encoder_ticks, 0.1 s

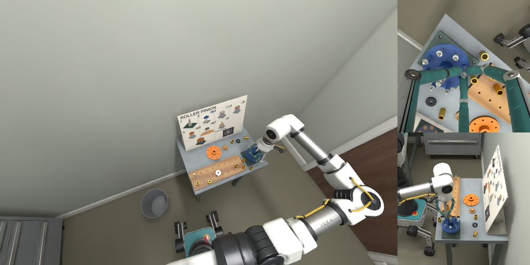R joints -22 96 41 108 -83 96 96, 442 -427 891, 0 0 -100, -27 96 0, 6, tips 0 -9 199, 8 5 199, -9 5 199. Torso joints 218. Base. Camera 194 -27 1723, 50 -12 -86, -24 -97 -1
1794,3140,2511,3273,1103,3145,3139,6,0,-9,199,8,5,199,-9,5,199,218,0,0,2048

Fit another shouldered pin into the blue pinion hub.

1791,3142,2509,3273,1103,3140,3140,0,0,-2,197,-3,-1,194,2,0,195,218,0,0,2048
